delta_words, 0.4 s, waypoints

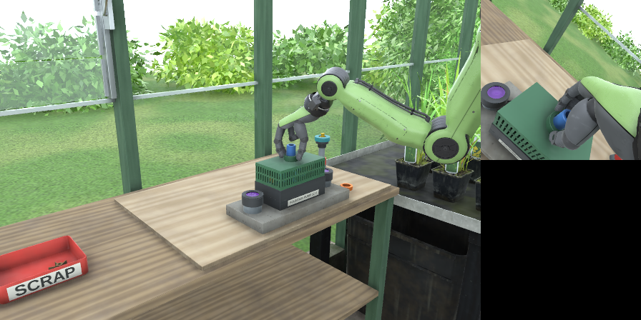R 132 319 1037, 0 100 2, -76 -1 65, 33, tips 15 24 124, 24 72 126, 6 72 125, -10 43 56. Base. Camera 486, -1 31 95, 100 2 0

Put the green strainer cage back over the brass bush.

R right 0 tipaway 0 open 9t500496500i500505500m500504500r500500500 B500500500
